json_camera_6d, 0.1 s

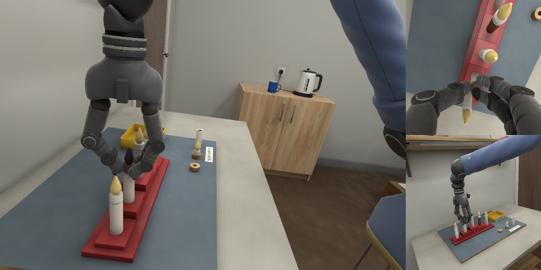R -132 49 415, -12 92 39, 97 3 22, 6, tips 0 -14 176, 15 15 178, -15 14 177. Camera 1198, 12 -92 -38
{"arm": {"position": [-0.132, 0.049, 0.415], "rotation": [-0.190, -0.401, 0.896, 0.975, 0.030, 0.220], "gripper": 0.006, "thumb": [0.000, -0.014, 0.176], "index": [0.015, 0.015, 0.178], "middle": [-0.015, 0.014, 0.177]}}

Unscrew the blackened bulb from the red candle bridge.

{"arm": {"position": [-0.131, 0.050, 0.414], "rotation": [-0.626, -0.367, 0.688, 0.771, -0.156, 0.618], "gripper": 0.000, "thumb": [0.000, -0.004, 0.171], "index": [0.015, 0.007, 0.175], "middle": [-0.015, 0.007, 0.174]}}
